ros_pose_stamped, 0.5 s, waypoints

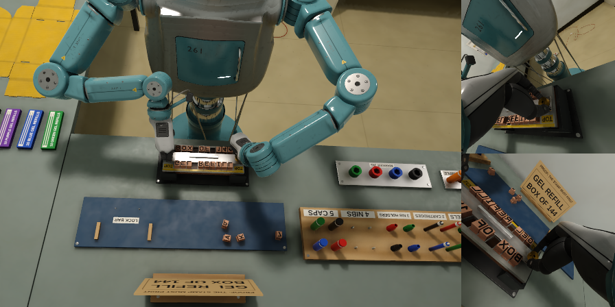R 393 -111 88, 2 1 -100, 100 8 2, 9, tips 16 29 124, 15 61 125, 7 45 62. L 390 103 88, -1 -2 -100, 89 45 -2, 9, tips 16 -30 125, 15 -62 125, 7 -45 63. Base. Camera 860 -15 1017, -46 9 -89, 0 100 10
right_pose: {position: {x: 0.3930, y: -0.1111, z: 0.0876}, orientation: {x: 0.678, y: 0.735, z: 0.010, w: 0.005}}
right_gripper: {position: 0.0091}
right_thumb: {thumb_x: 0.0156, thumb_y: 0.0289, thumb_z: 0.1239}
right_index: {index_x: 0.0155, index_y: 0.0609, index_z: 0.1252}
right_middle: {middle_x: 0.0069, middle_y: 0.0451, middle_z: 0.0624}
left_pose: {position: {x: 0.3897, y: 0.1032, z: 0.0883}, orientation: {x: -0.525, y: -0.851, z: 0.011, w: 0.002}}
left_gripper: {position: 0.0088}
left_thumb: {thumb_x: 0.0159, thumb_y: -0.0296, thumb_z: 0.1246}
left_index: {index_x: 0.0153, index_y: -0.0615, index_z: 0.1255}
left_middle: {middle_x: 0.0070, middle_y: -0.0451, middle_z: 0.0627}
base: {forward: 0.0000, left: 0.0000, turn_left: 0.000}

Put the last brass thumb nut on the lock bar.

right_pose: {position: {x: 0.3929, y: -0.1115, z: 0.0899}, orientation: {x: 0.759, y: 0.651, z: 0.007, w: 0.006}}
right_gripper: {position: 0.0077}
right_thumb: {thumb_x: 0.0158, thumb_y: 0.0278, thumb_z: 0.1239}
right_index: {index_x: 0.0156, index_y: 0.0619, index_z: 0.1252}
right_middle: {middle_x: 0.0069, middle_y: 0.0453, middle_z: 0.0625}
left_pose: {position: {x: 0.3884, y: 0.1041, z: 0.0892}, orientation: {x: -0.711, y: -0.703, z: 0.004, w: 0.003}}
left_gripper: {position: 0.0070}
left_thumb: {thumb_x: 0.0156, thumb_y: -0.0285, thumb_z: 0.1246}
left_index: {index_x: 0.0153, index_y: -0.0626, index_z: 0.1255}
left_middle: {middle_x: 0.0069, middle_y: -0.0452, middle_z: 0.0628}
